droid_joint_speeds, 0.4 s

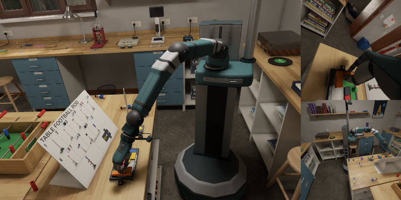R joints 25 70 60 12 -9, 731 -308 853, -3 -8 -100, 95 -32 0, 2, tips 15 35 125, 16 60 125, 7 44 69. Torso joints 703. Base. Camera 1312 106 1608, -79 -34 -51, -34 93 -9

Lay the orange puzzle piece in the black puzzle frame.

[0.00, 0.01, -0.02, 0.01, 0.00, 1.00, 0.000, 0.000, 0.000, 0.000, 0.000, 0.000, 0.000, 0.000, 0.000, 0.000, 0.000, 0.000, 0.000]
